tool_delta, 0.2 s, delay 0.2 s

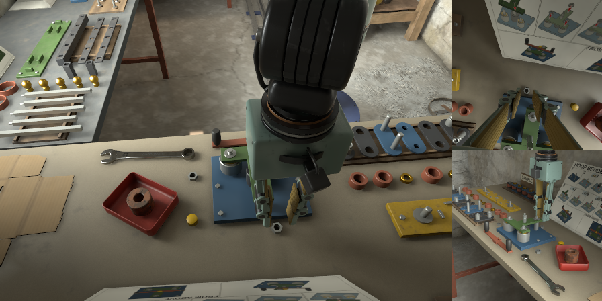R 75 494 273, 0 100 0, -100 0 -7, 34. Camera 562, -4 76 65, 100 5 0

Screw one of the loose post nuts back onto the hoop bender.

R500500528
